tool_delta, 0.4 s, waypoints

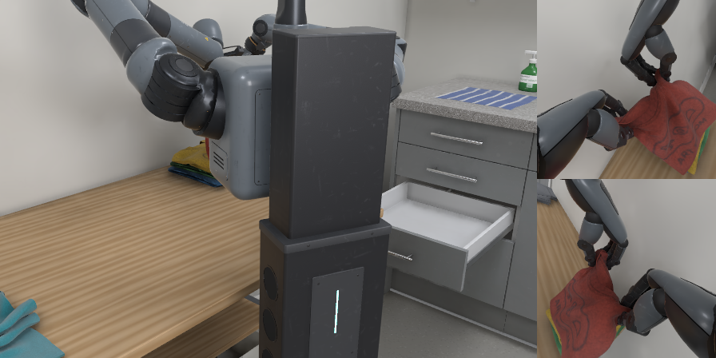R -103 356 1712, -4 100 1, -97 -4 22, 3, tips 15 32 124, 24 52 125, 6 51 126, -13 47 121. L -181 361 1620, -3 100 5, 38 5 -92, 0, tips 18 -44 121, 25 -66 123, 6 -55 128, -13 -53 121. Base. Camera 1394, 1 34 94, 100 -2 0

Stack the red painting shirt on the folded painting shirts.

R502502500500500500497t508543478i498475487m500483490r499500500 L497500500500500500500t504467480i499516495m500520489r500500500 B506500461
